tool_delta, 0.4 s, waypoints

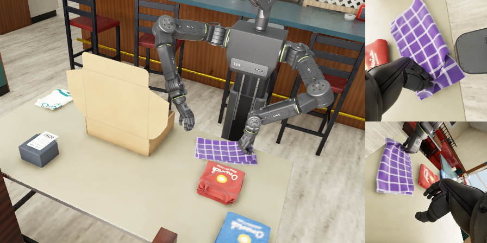R 97 899 1239, -6 99 -13, 72 -5 -69, 44, tips 13 11 104, 18 68 106, 3 67 105, -11 68 102, -23 70 92. L 420 995 1208, 56 82 10, 81 -57 13, 0, tips 13 -32 106, 20 -41 105, 4 -39 106, -11 -39 102, -24 -40 92. Base. Camera 1031, 5 58 82, 100 -9 0

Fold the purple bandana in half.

R500500500500500500499t500499500i500500500m500500500r500500500l500500500 L500498497480500500501t502477491i496512494m500506497r500499500l500499500 B500500500
